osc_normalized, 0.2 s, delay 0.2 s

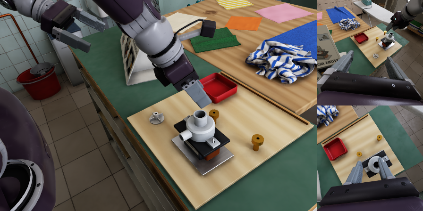R 468 -211 1059, 40 -24 -89, -50 -87 1, 46. L 389 103 1147, 53 -64 -56, -80 -60 -8, 94. Base. Camera 166 -499 1393, 42 64 -65, 76 -63 -14

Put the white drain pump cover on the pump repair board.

[-0.036, -0.008, -0.034, -0.016, -0.043, 0.003, 0.02, -0.004, 0.000, 0.001, 0.000, 0.000, 0.000, -1.00, 0.000, 0.000, 0.000]
